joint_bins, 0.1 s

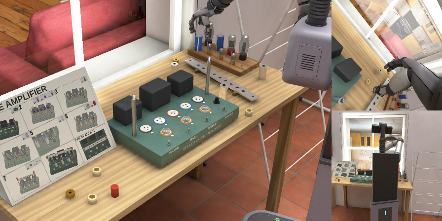R joints 156 25 37 121 95 55 -83, 469 -86 291, 0 0 -100, 94 -33 0, 54, tips 13 7 105, 20 73 105, 5 74 105, -9 34 56. Torso joints 817. Base. Camera -88 1607 1080, 32 -78 -54, -92 -39 2

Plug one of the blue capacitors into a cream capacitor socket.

129 135 114 128 121 127 134 183 128 128 128 128 128 128 128 128 128 128 128 128 128 128 128 128
